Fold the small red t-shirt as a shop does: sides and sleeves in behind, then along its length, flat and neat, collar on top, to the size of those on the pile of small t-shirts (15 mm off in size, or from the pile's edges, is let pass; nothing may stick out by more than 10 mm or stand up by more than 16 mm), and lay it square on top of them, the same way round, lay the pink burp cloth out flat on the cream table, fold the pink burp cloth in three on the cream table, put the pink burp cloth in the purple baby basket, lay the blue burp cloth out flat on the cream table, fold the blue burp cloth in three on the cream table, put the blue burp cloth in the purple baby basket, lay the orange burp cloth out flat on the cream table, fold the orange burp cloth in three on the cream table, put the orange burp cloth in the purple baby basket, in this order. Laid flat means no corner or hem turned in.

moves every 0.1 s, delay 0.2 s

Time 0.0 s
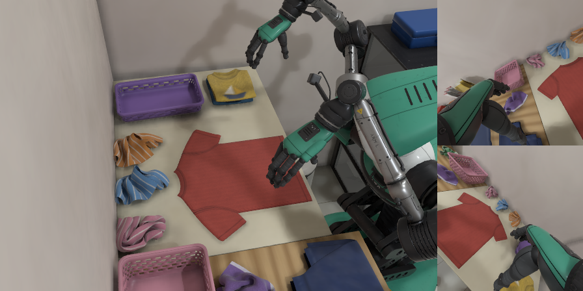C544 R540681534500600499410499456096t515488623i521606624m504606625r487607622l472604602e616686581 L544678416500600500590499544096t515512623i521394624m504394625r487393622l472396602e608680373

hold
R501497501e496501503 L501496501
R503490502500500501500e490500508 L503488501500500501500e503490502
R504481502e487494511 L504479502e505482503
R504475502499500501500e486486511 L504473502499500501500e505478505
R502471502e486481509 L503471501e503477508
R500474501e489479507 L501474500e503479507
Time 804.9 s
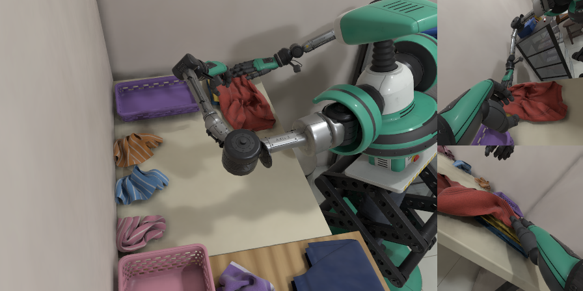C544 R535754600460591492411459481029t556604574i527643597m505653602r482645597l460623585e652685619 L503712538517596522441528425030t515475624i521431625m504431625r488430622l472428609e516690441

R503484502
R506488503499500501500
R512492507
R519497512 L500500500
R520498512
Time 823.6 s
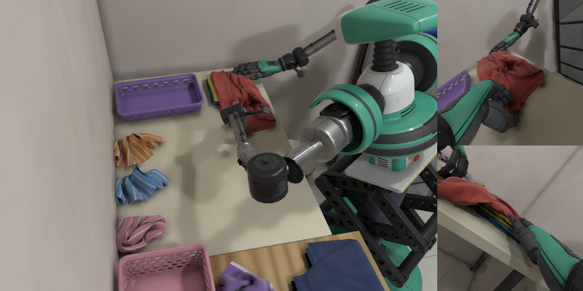C544 R537757604447584489417446483029t556604574i527643597m505653602r482645598l460623585e650682618 L523748526517598508503508400032t515477625i521430625m504430625r488430622l472429609e531688417

L500502502501500499500t501486496i499508499m500504500r500503500l500502500
L500502502502500499500t501488496i499507498m500505499r500503500l500502500
Ri500498502 L500501502502500500500i500506499l500503500
L500501502502500500500t500494498i500505499m500504499r500503500l500504500
L500501502503500499500m500503500
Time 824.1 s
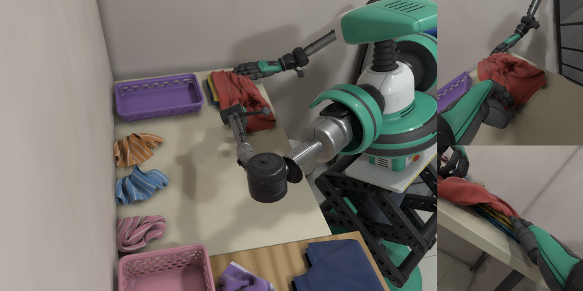C544 R537757604447584489417446483029t556604574i527643597m505653602r482645598l460623585e650683618 L523749527517598511503511401002t517456619i520441623m504436624r488437621l472434609e530688418

L500501502503500499500t501494498i500506498m500503500r499502501l500503500
Ri499498502 L500501502504500500500i500507498m500503500r499502501
L500501502505500500500t501493498l500502500
Rm500499502 L500501501506500500500m500502500r500501501
Ri500498502 L500501501506500500500t501492497i499508498m500502500l500502500
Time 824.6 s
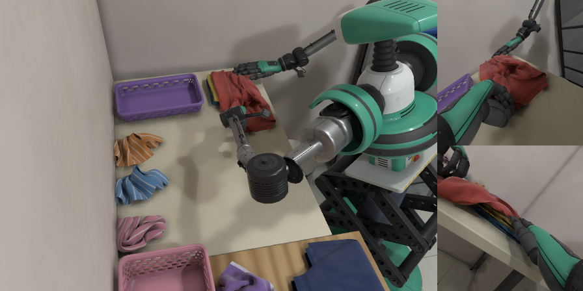C544 R536757604447584489417446483029t556604574i527643597m504653602r482645598l460623585e650682618 L523749529517597517503516401000t516454619i521442623m504442623r487442621l472439609e531688417

L500501501504500500500m500503500r500501500
Rm500499501 Lt501492497i499509497l501502500
Rm500500499 Lt501491497i500510497r500501500l501502500
Lt501490496m500503499r500501501
Rm500499501 L500498498502501500500l500502500
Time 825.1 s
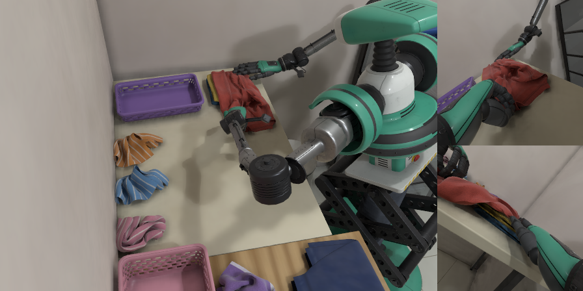C544 R536757604447584489417446483029t556604574i527643597m504654602r482645598l460623585e650682618 L522749530516596524503524403000t516454620i521442624m504444624r488445621l472442609e532687416

L499495495504501501500t501489495i499511496m500503499
Rm500498502 L498492493505501501500r500501500
L498490493505501501500
L497490494505501501500m501503499
L498492495504501501500l500501500
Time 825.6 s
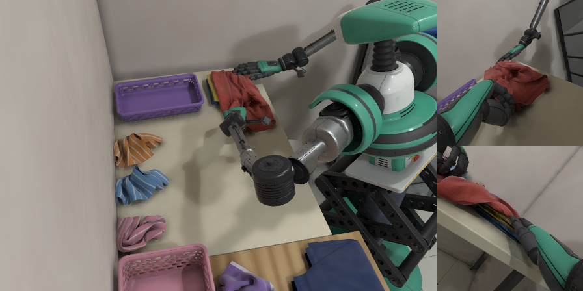C544 R536757604447584489417446483029t556604574i527643597m504653602r482645598l460623585e650682618 L522747528515595529502529404000t516454620i521443625m504444624r488446622l473444609e534686414

L499496497502501501500
Lt502489496m500504499r500501500
hold
Li499511496
Lt502489495i499512496m500505498r500501500l500501500
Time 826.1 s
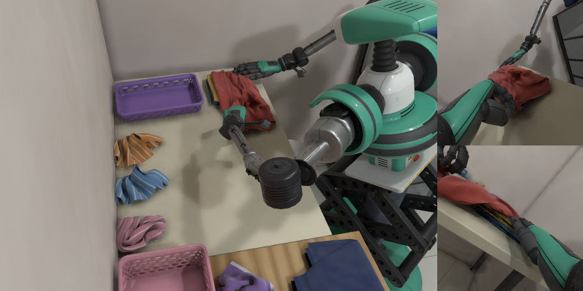C544 R536757604447584489417446483029t556604574i527643597m504653602r482645598l460623585e650682618 L521744526514593534500534406000t515453620i521443625m504444625r488447622l472445609e538685411

hold
Ri500498503 Lt502488495
Li499512496m501505498r500501500
Ll500501500
Rm500499502
Lt503487494i498512495m500506497r500501500
hold
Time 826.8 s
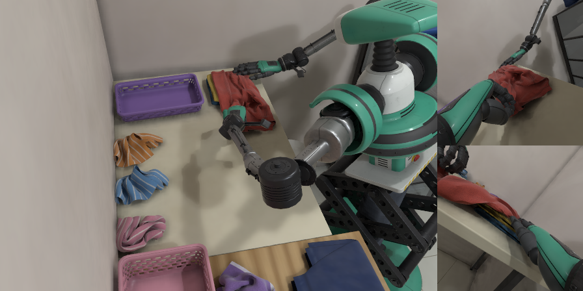C544 R536757604447584489418446483029t556604574i527643597m504653602r482645598l460623585e650682618 L521744526514593534500534406000t515453621i522444625m504444625r488449622l472447609e537685411

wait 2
Ri500498502m500499501
hold
Lm501506498
hold
L498500499500501500500
L496500496500503500500
Ri500498502 L493501494500504500500
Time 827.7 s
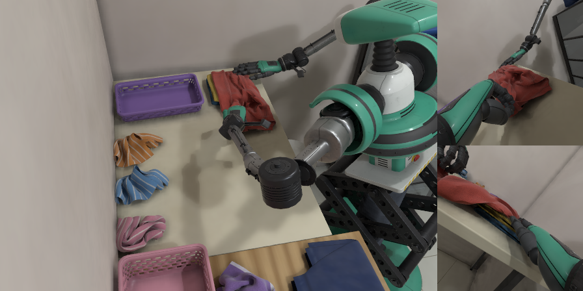C544 R536757604447584489418446483029t556604574i527643597m504653602r482645598l460623585e650683618 L521744526514593534500534406000t514453621i521444625m504444625r488450622l472447609e537685411

L492502493500505500500
Rm500499500 L491502493500506500500
L489502494500507500500
L488502495500507500500
L489502496500506500500
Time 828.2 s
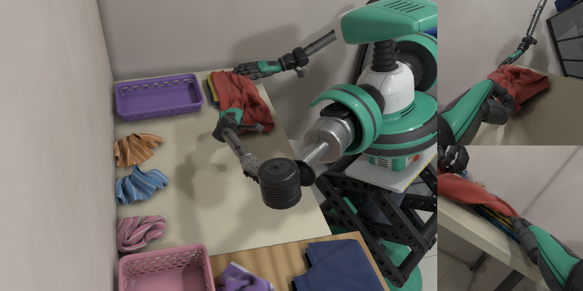C544 R536757604447584489418446483029t556604574i527643597m504653602r482645598l460623585e650682618 L518744523517593533492534406000t514453621i521444625m504444625r488450622l472447609e537686411

L490501497500506500500
L491501498500505500500
L493500498500504500500
Rm501500502
hold
